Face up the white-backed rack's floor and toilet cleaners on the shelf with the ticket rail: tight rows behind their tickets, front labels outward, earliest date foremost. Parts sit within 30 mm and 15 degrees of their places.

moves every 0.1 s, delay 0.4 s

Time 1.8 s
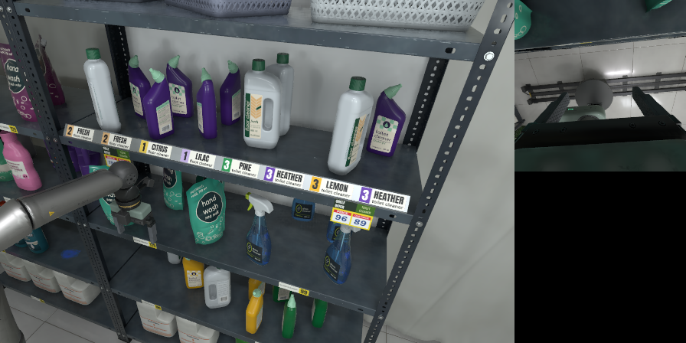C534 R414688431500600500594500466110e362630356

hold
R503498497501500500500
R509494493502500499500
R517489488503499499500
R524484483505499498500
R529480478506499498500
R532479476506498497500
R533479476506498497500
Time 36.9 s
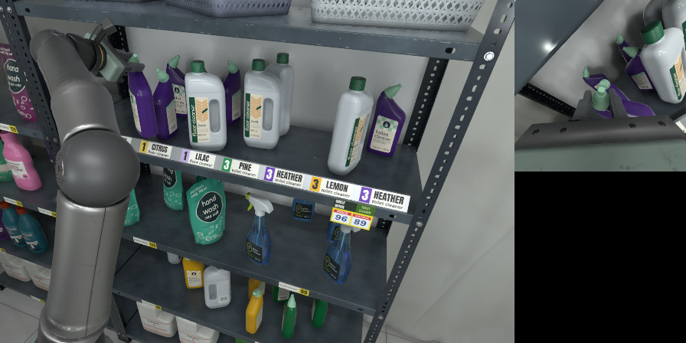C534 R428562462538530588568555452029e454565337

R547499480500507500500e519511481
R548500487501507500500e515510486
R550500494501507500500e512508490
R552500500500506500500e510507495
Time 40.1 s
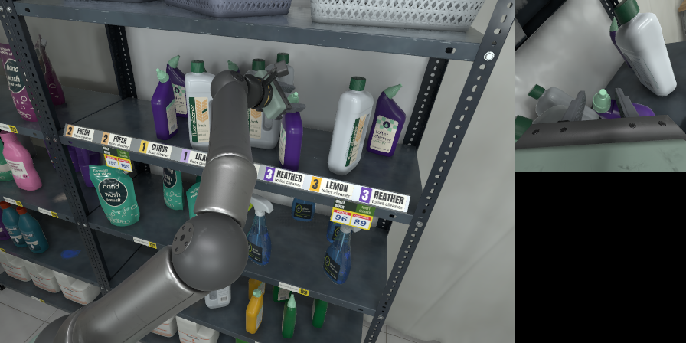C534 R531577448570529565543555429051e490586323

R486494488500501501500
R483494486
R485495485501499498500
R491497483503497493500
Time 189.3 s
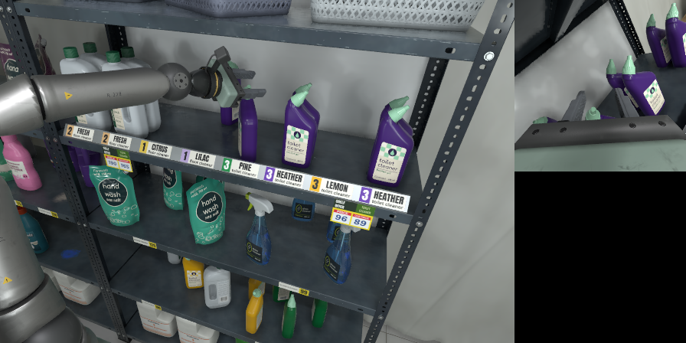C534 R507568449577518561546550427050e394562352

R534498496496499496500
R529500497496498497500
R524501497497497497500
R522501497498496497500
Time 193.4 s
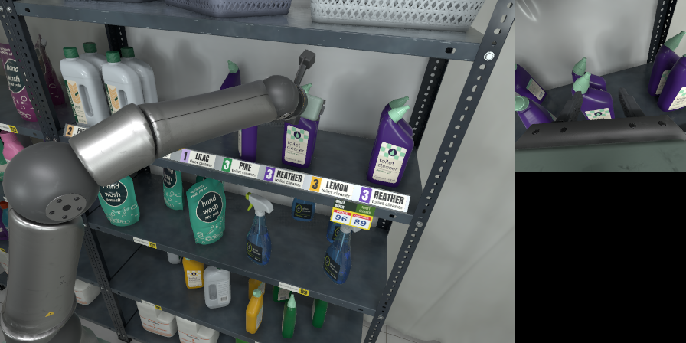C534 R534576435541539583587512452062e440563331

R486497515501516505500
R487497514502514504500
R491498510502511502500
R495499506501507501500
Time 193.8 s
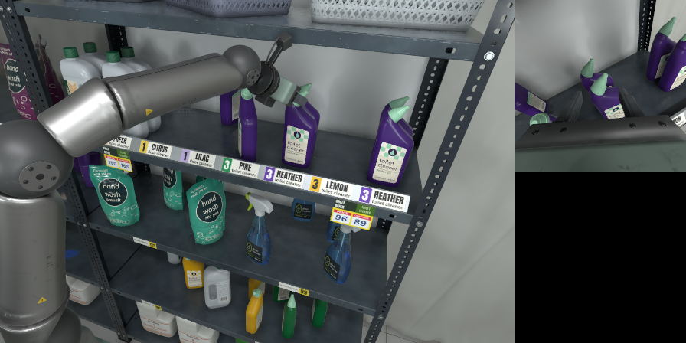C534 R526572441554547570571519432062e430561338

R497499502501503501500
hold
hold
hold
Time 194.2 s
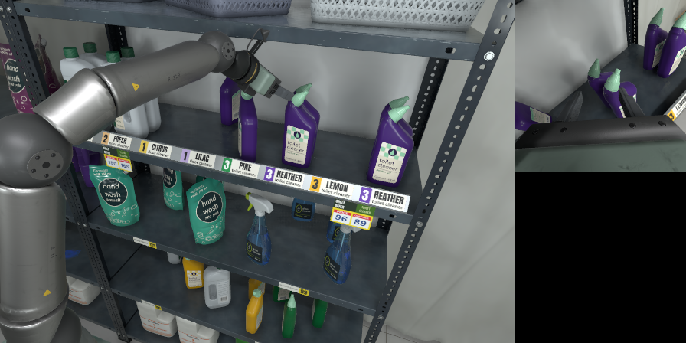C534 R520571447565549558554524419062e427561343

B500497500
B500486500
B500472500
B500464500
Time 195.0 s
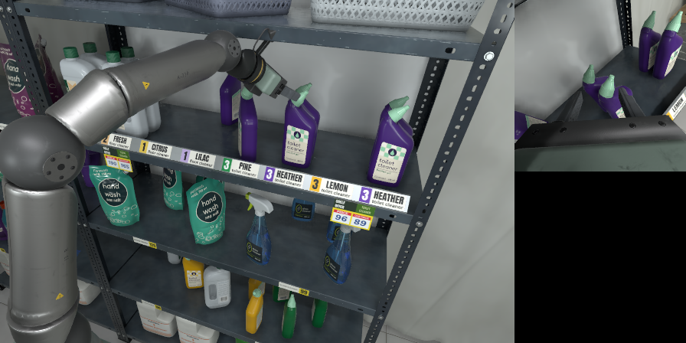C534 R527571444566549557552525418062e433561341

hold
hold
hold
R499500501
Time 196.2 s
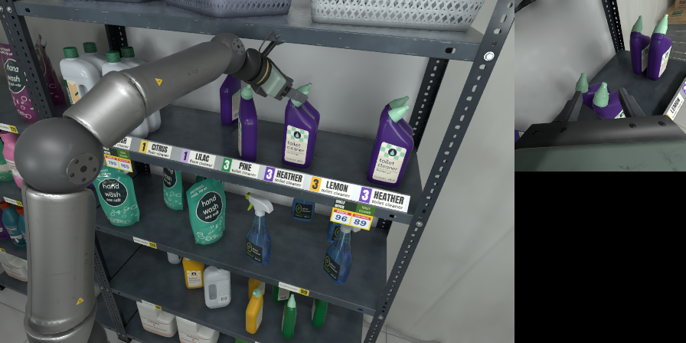C534 R529571445573547550541529413062e440561340

R467499509508515496500
R466499509508515497500
R466500508507515498500
R467503509506515498500
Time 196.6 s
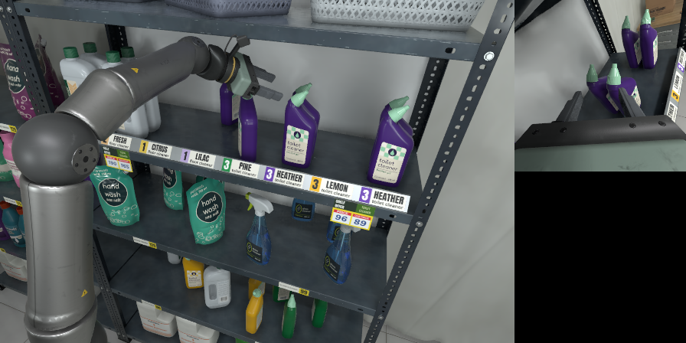C534 R515571450585539536521537410062e437561344

R467505510506515498500
R469506511506515499500
R476506508505512499500
R484504505503508499500
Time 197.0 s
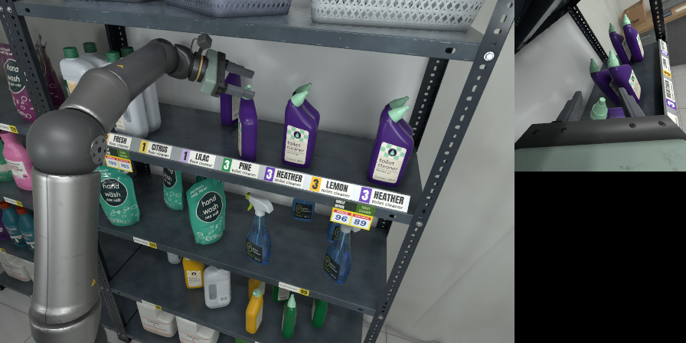C534 R500571453593532519502547412062e436563351

R492501502501504499500
hold
hold
hold
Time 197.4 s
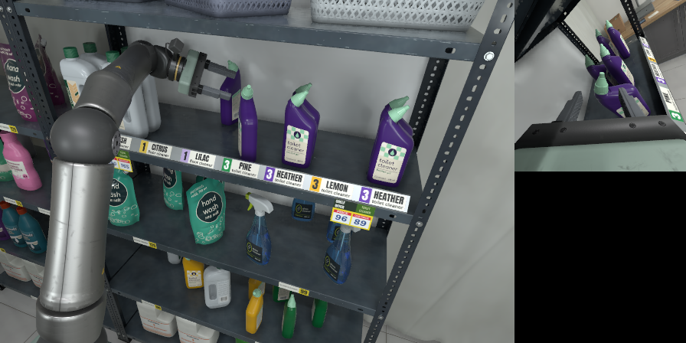C534 R487573457595530503486555417062e435567364

R510502499
R520503498
R527505497500499500500e511500496
R529507498
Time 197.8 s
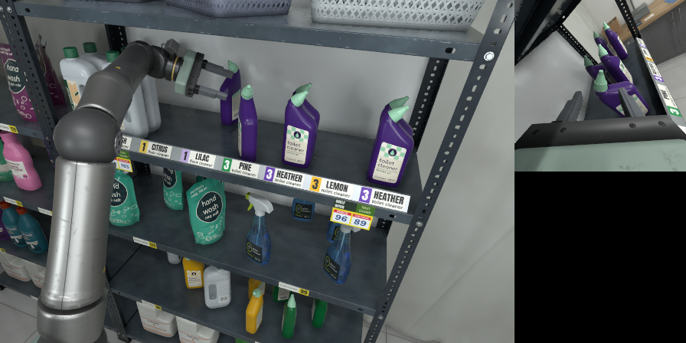C534 R486573457596529501484555418062e435569367

R526508500
R519508502
R511506502
R505504501
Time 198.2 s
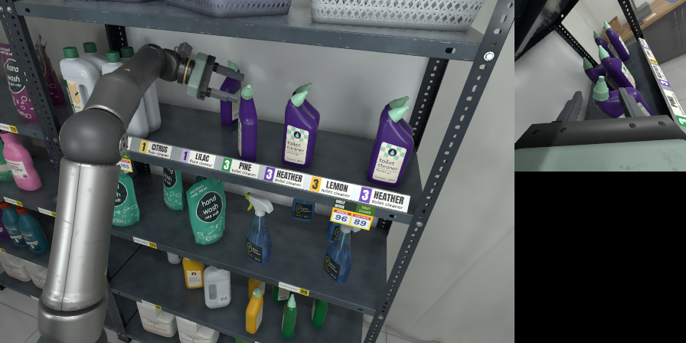C534 R495575457596529502485555418062e438568366

hold
hold
R500500500500500500460
R500500500500500500460
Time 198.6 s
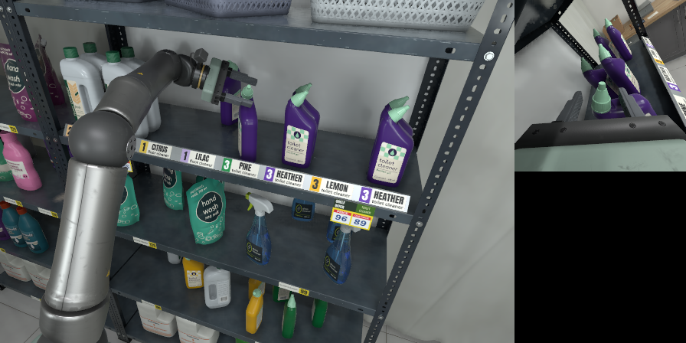C534 R503578457596529502485555418062e441569366

R500500500500500500460
R500500500500500500470
R500499500
R500494500
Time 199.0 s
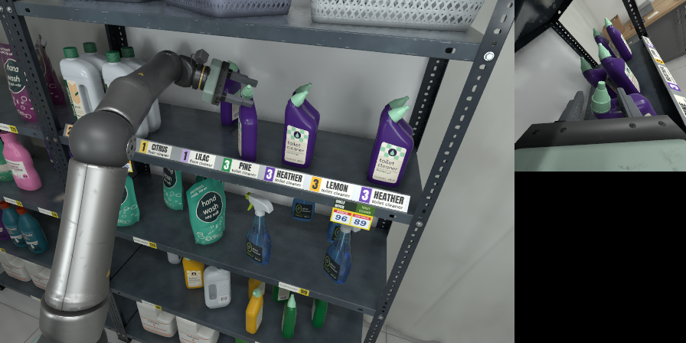C534 R503579457596529502485555418042e441569366

R500490500
R499491499500500500500
hold
R499497500
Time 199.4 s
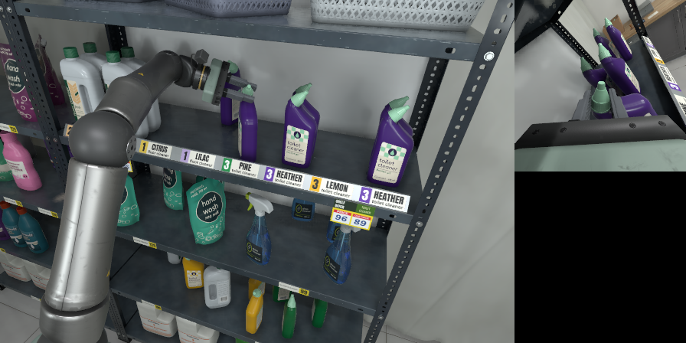C534 R503578458596529502485555418029e441569366

hold
hold
R505495495500499500500
R510490488500497500500
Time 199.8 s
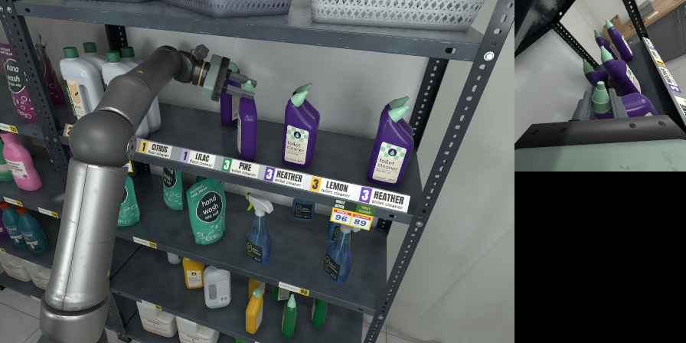C534 R503576458596529502485555418029e441569367

R517484480500495499500
R521481474500494499500
R523483471500494499500
R522485470499495499500
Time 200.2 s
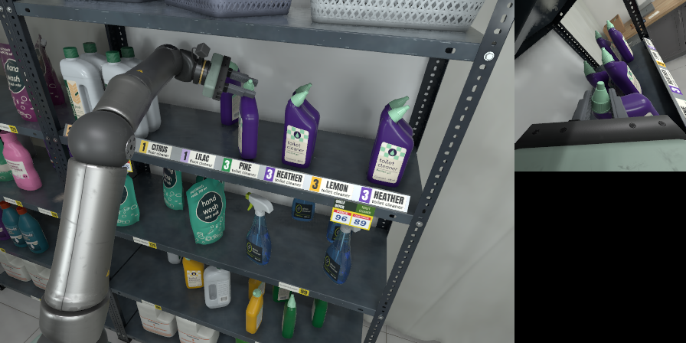C534 R504574456596529503486555418029e441569366

R522490472
R523493474499498500500
R524495478
R523495481499499501500
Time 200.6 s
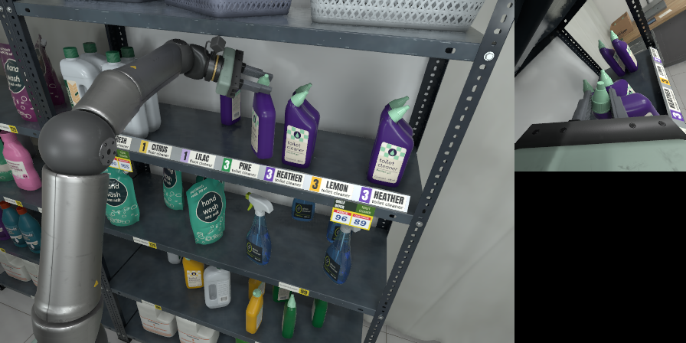C534 R514568445595528512494556417029e439564353

R525496485
R528496486500498500500
R531497488500496500500
R533497490500494500500
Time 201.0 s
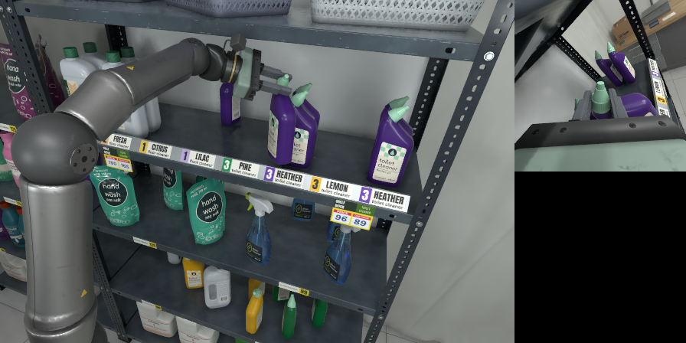C534 R525565435595528514496555416029e436561344

R536497492500490500500
R539499493500486500500
R538500493500483500500
R535500493500482500500
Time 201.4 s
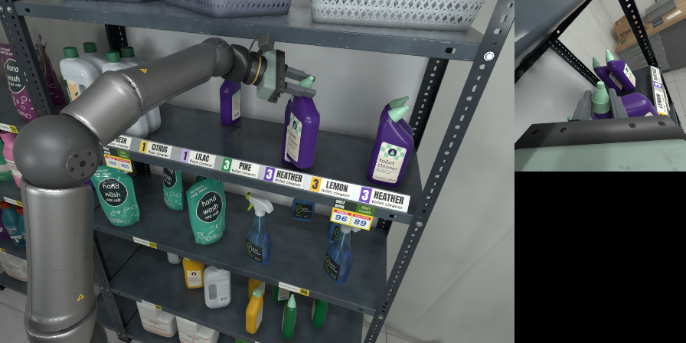C534 R539564430594530518499555416029e438561342

R530499492500483499500
R526500492500484499500e524504486
R524502492500485500500e530506481
R524504491500484500500
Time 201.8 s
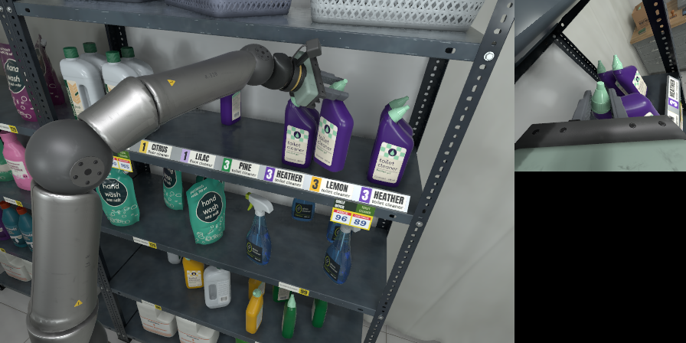C534 R556564427587530539517555418029e442561340

R523506492500483499500
R522508491500483499500
R519509491501484499500
R516510493501487499500
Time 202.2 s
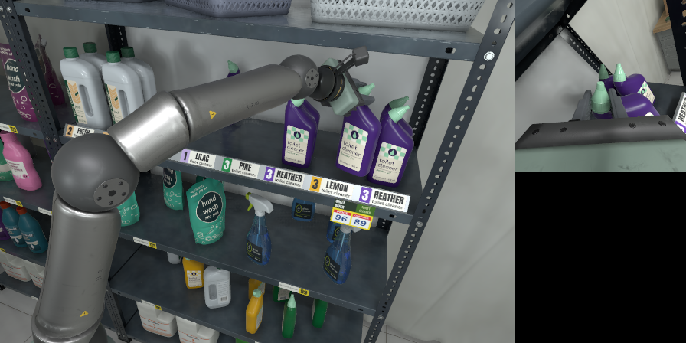C534 R568565424575530558536555425028e453563335

R514511494500489499500
R512513495499490500500
R512514493499492500500
R509514494500494500500
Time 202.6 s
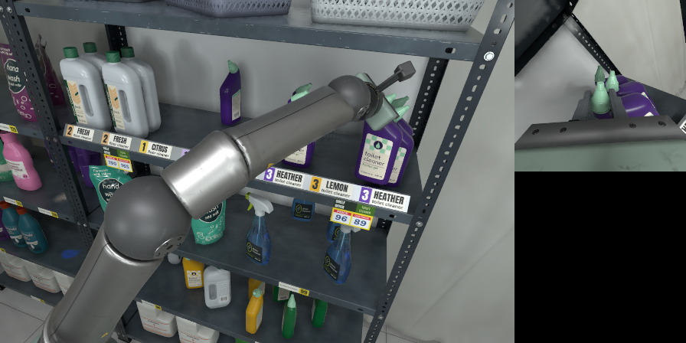C534 R578569420559529575554556437028e472571323

R504510497500497500500
R501506499
R499503501
R499501500
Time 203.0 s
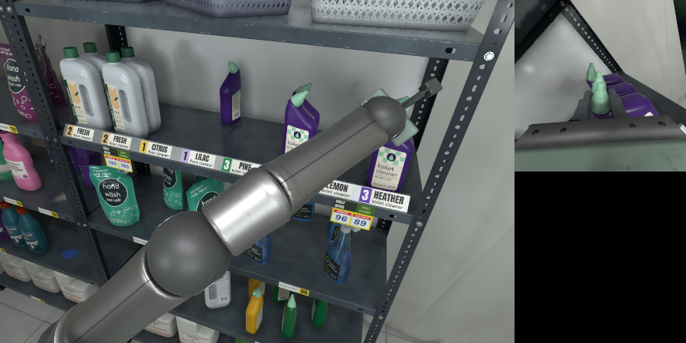C534 R584575418548529582562555444028e484580318

hold
R500500500
hold
hold
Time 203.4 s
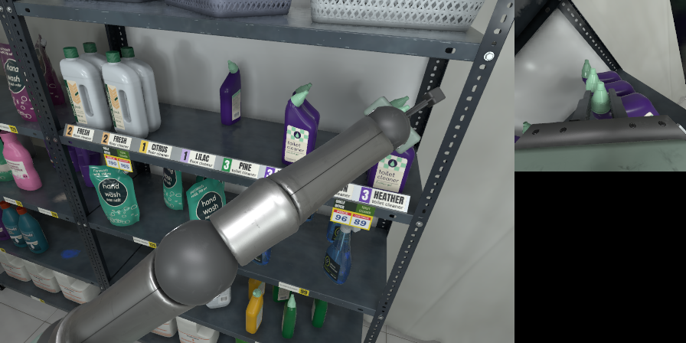C534 R584578418547529583563555445028e487583316

R500501500500499500522
hold
hold
hold
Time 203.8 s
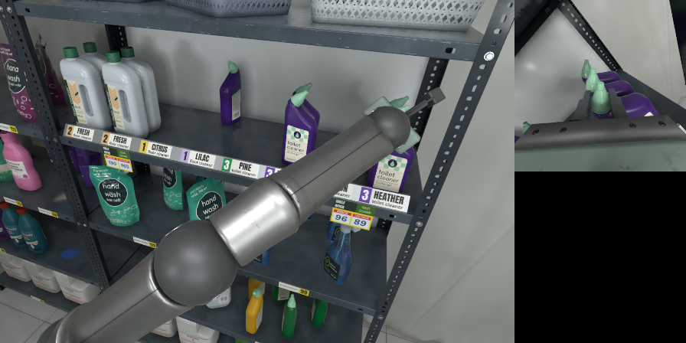C534 R584578418547529583563555445028e486583316

hold
R502498499
R502496498
R498495494
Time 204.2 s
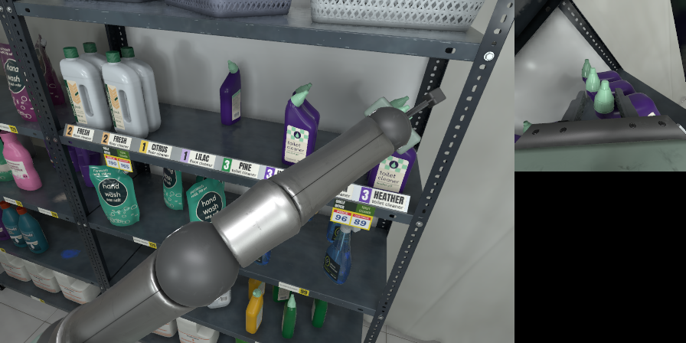C534 R584578418546529584563555446050e487583316

R493495488
R490494482
R489493481
R485492485499499499500
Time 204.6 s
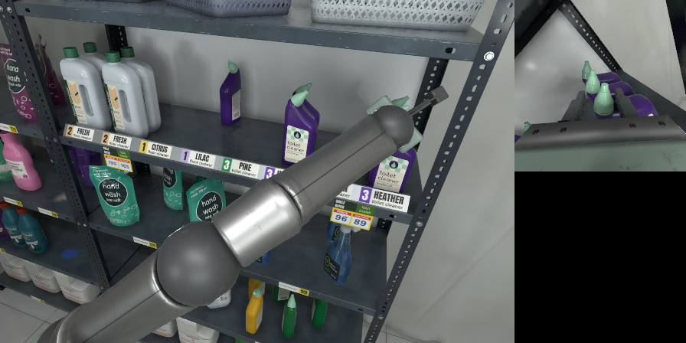C534 R585577417546529584563555446050e487583316

R480492492498498497511
R475491502498497496500
R472491512497495495500
R470492523496493493500
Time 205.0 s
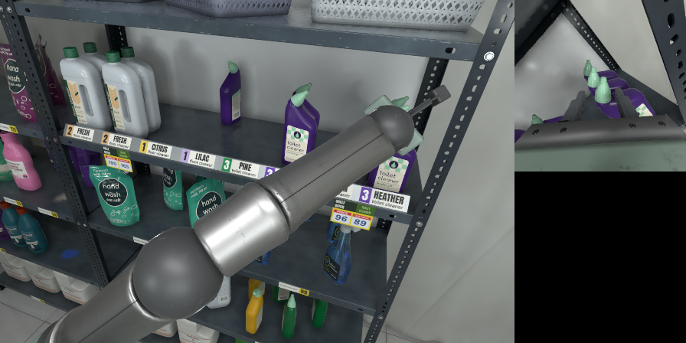C534 R581575409546529584563555446050e483580310

R469492530496492492500
R468491536496492491500e497496508
R468491540496491490500
R468492541497491490500
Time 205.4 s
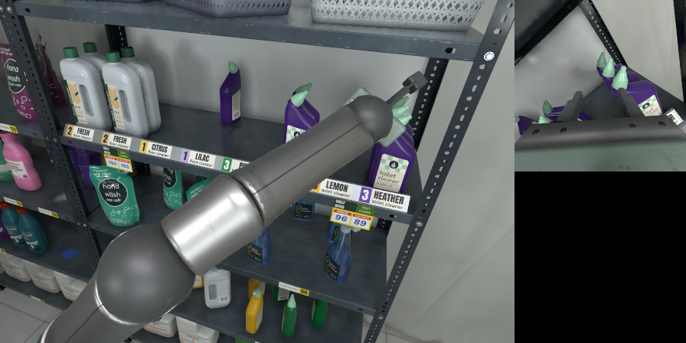C534 R569571411544529585570548448061e476576306

R468493541497492490500
R468493541497492490500
R468494541498492490500
R469495540498492489500
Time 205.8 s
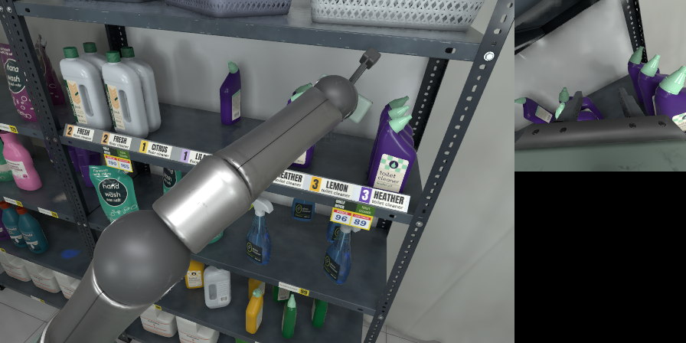C534 R554567427536528589583534456061e474574310

R468496540498492490500
R469499540498493491500
R469502538498494491500
R467505538498494491500
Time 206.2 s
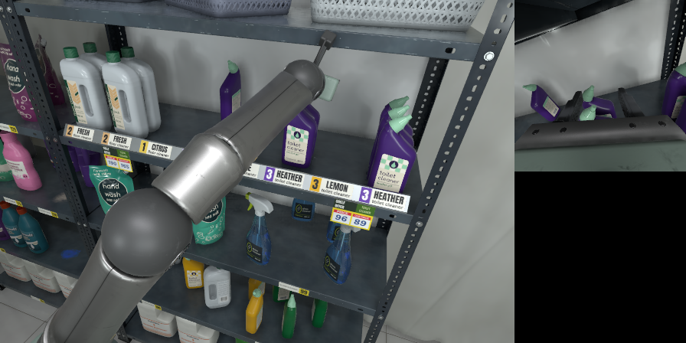C534 R539564445529526592592518465061e473572318

R466506539498493491500
R467508539498493492500
R467508538498494492500
R467508538498494492500
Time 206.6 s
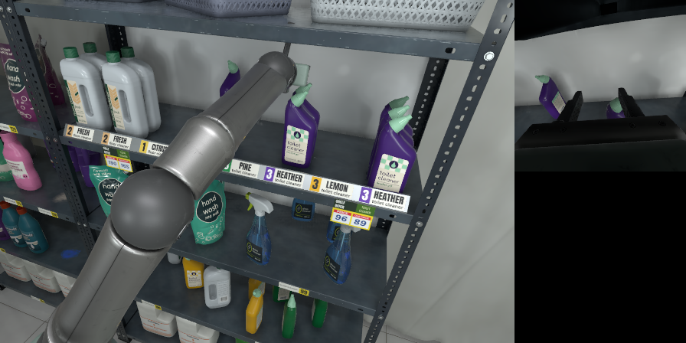C534 R524564462523525594597503475061e472571327

R466508539497494492500
R467509539497494492500
R466508538497494492500
R468507536497495492500
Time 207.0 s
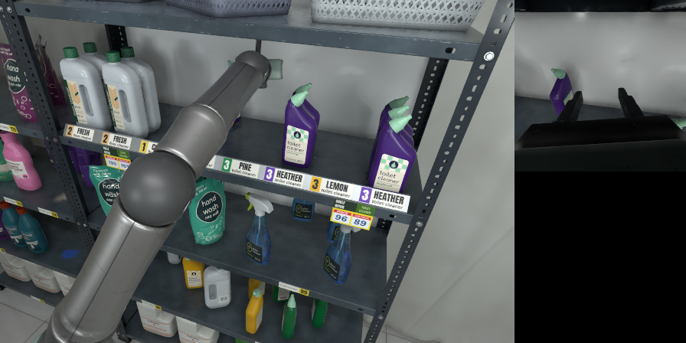C534 R508567479517525595598490485061e471572338

R470507534497496493500
R476505527498496495500
R484503517499497496500
R494502508499499498500
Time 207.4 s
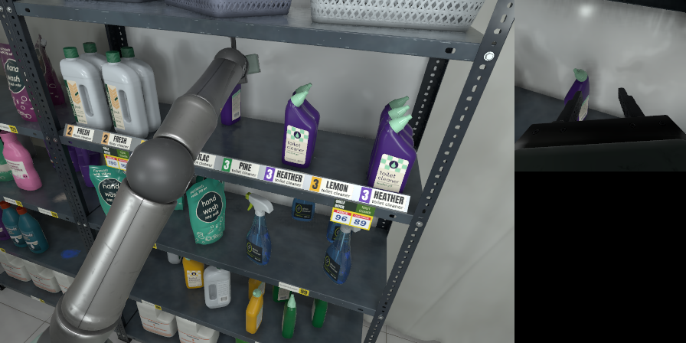C534 R493571496511527596597477495061e468573352

hold
R500500500
hold
hold
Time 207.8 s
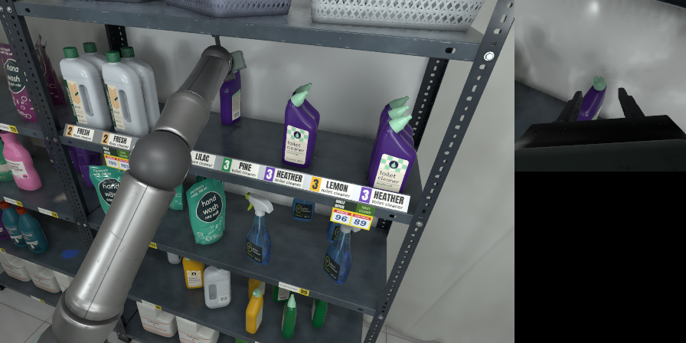C534 R483573506508529595595469501061e464576362

hold
R501501509
R502503520
R502506528
R503506529
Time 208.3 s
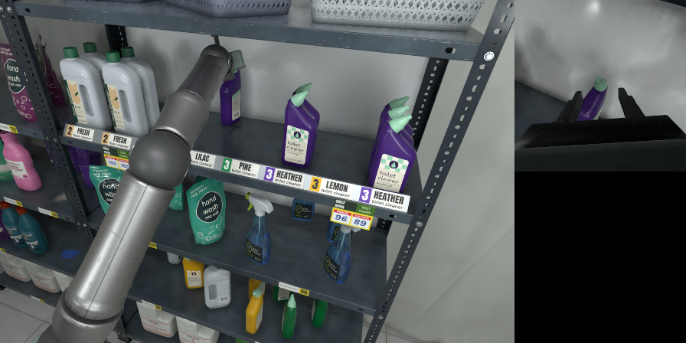C534 R483573506508529595595469501061e464576363

R503508525
R503509519
R502506510
R501503504
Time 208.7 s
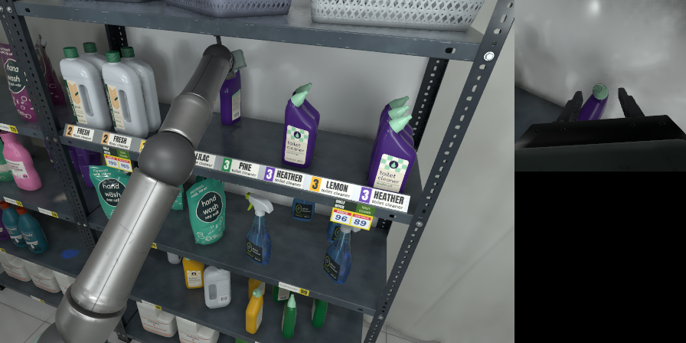C534 R483575516508530595595470501061e464581372

R501502501
hold
hold
R500499500500500500460
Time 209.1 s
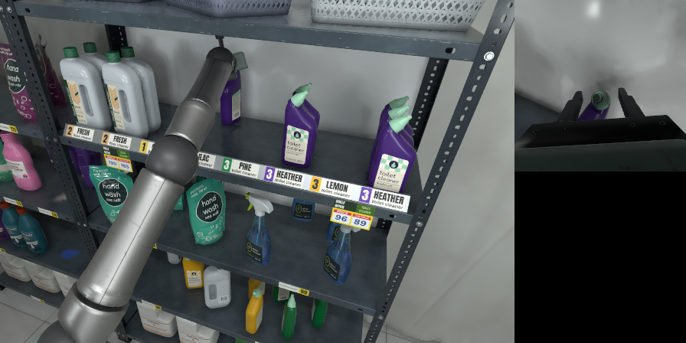C534 R484578523508529595595469501061e464588382

R500500500500500500460
R500500500500500500460
R500500500500500500470
R500499500
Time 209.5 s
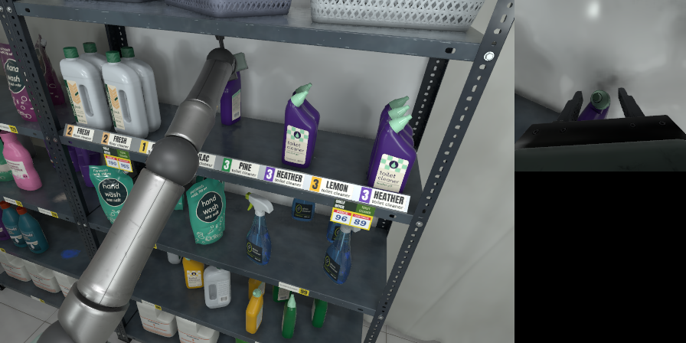C534 R484578523508529595595469501061e464588382

R500494500
R500489500
hold
R499495499
R500497499
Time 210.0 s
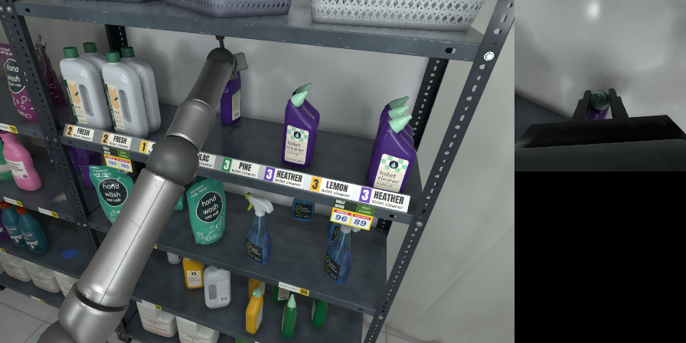C534 R485578523508529595595470501029e464588382

hold
hold
hold
R502498491500499500500
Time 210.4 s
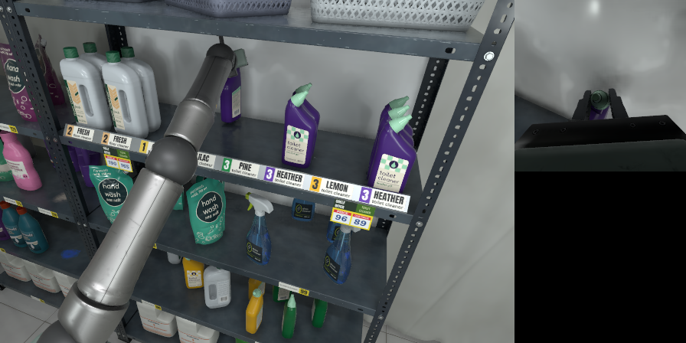C534 R484576523508529595595469501029e463589384

R505497482500497500500
R509496469500495500500e521488466
R510497460500494500500e524487456
R511496452500494500500e523487449
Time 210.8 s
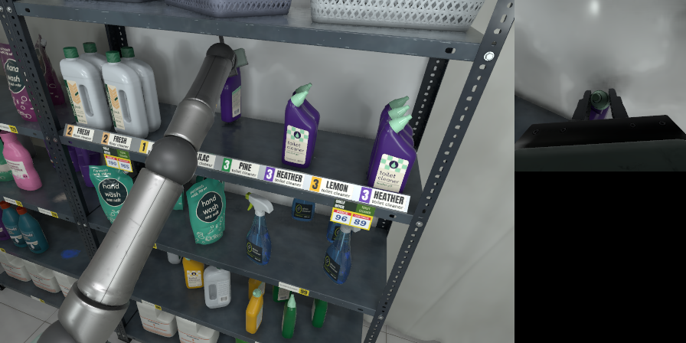C534 R484575523508529595595469501029e463589384

R510497449500494500500
R510498448500494500500
R511499447500495500500
R510499446500495500500
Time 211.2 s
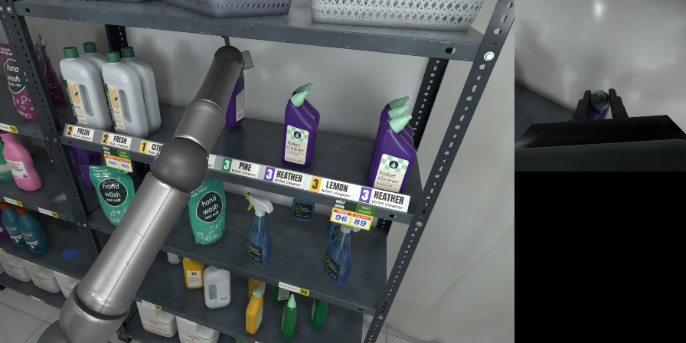C534 R488575511503529596595470507029e471583369

R509501447500496500500
R509501451500496500500
R507501456
R506503467500498500500
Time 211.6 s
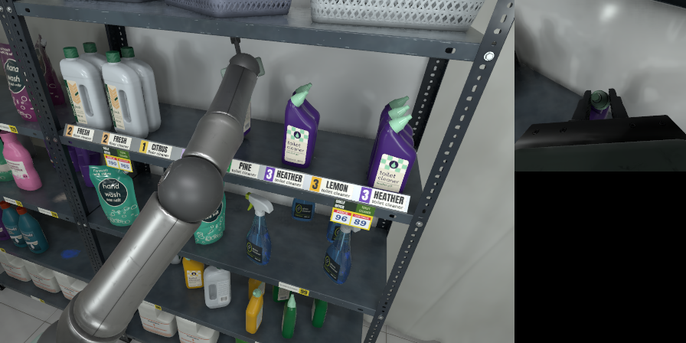C534 R494574488495529596594470514029e480579346

R503505478
R502506489
R501505496
R500503500
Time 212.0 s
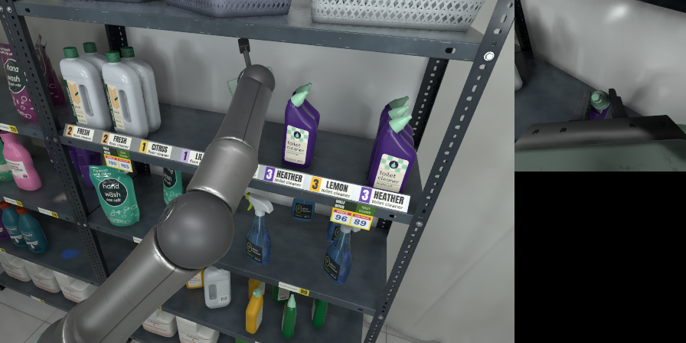C534 R499575467490529595593469519029e485580325

R500502500
hold
hold
hold
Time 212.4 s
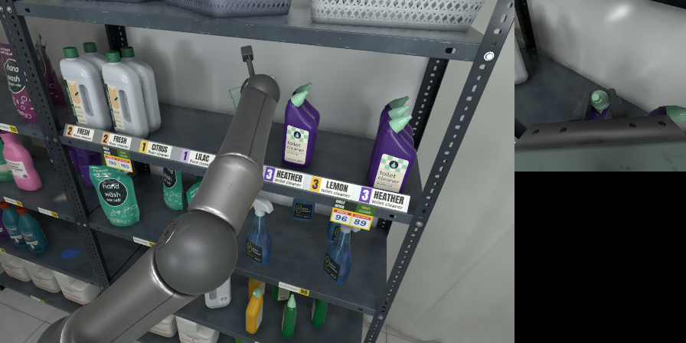C534 R500577461489529595593469520029e486582319

R500500500500499500522
hold
hold
hold
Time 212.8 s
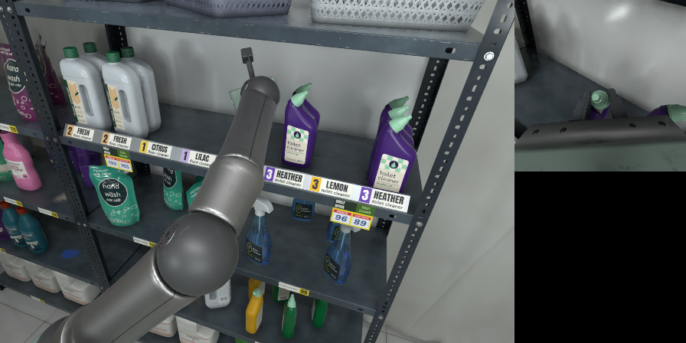C534 R500578461489529595593469520029e486582319

hold
R499498501
R498495500
R499494493
